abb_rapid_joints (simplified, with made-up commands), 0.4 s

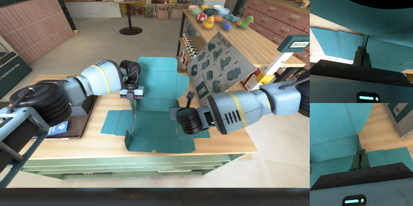R joints 119 27 -123 114 -156 71 -65, 555 -121 58, 74 -1 -67, -2 -100 -1, 4. L joints 105 12 -89 54 -87 95 -141, 567 111 48, -32 1 -95, -6 -100 1, 2. Torso joints 391. Base. Head 0 50. Camera 196 0 540, 64 0 -77, 0 -100 0
T_ROB_R: MoveAbsJ [118.5,27.0,-123.5,113.8,-155.9,71.3,-65.0], v10, fine, tool0;
T_ROB_R: g_MoveTo 4.4;
T_ROB_L: MoveAbsJ [105.1,12.1,-89.4,54.1,-87.2,95.0,-141.2], v10, fine, tool0;
T_ROB_L: g_MoveTo 2.2;
Set_torso [391.5];
Set_base [0.0,0.0,0.0];
Set_head [0.0,50.4];

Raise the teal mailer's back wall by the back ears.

T_ROB_R: MoveAbsJ [119.6,26.9,-124.0,116.0,-155.1,72.8,-64.4], v30, fine, tool0;
T_ROB_R: g_MoveTo 18.0;
T_ROB_L: MoveAbsJ [105.3,13.6,-89.9,58.0,-88.7,93.7,-138.6], v40, fine, tool0;
T_ROB_L: g_MoveTo 0.5;
Set_base [0.0,-0.1,0.0];
Set_head [0.1,50.3];
